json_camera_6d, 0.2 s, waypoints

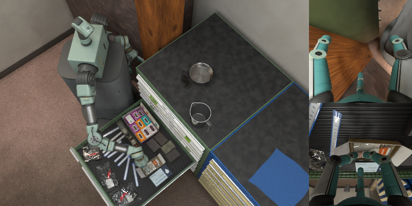R -69 446 2086, 19 55 81, 97 -21 -9, 35, tips 0 -15 147, 14 8 147, -38 23 147. L -123 -297 2327, 45 67 59, -77 63 -14, 142, tips 0 82 147, 71 -41 147, -71 -41 147. Camera 2710, -4 -39 -92
{"right": {"position": [-0.069, 0.446, 2.086], "rotation": [-0.119, -0.812, 0.572, 0.974, -0.208, -0.092], "gripper": 0.035, "thumb": [0.000, -0.015, 0.147], "index": [0.014, 0.008, 0.147], "middle": [-0.038, 0.023, 0.147]}, "left": {"position": [-0.123, -0.297, 2.327], "rotation": [0.461, 0.389, -0.797, -0.767, 0.627, -0.138], "gripper": 0.142, "thumb": [0.000, 0.082, 0.147], "index": [0.071, -0.041, 0.147], "middle": [-0.071, -0.041, 0.147]}}

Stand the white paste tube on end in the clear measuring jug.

{"right": {"position": [-0.065, 0.459, 2.110], "rotation": [-0.119, -0.809, 0.576, 0.973, -0.209, -0.092], "gripper": 0.035, "thumb": [0.000, -0.016, 0.147], "index": [0.014, 0.008, 0.147], "middle": [-0.039, 0.023, 0.147]}, "left": {"position": [-0.123, -0.297, 2.327], "rotation": [0.460, 0.388, -0.798, -0.767, 0.627, -0.138], "gripper": 0.142, "thumb": [0.000, 0.082, 0.147], "index": [0.071, -0.041, 0.147], "middle": [-0.071, -0.041, 0.147]}}
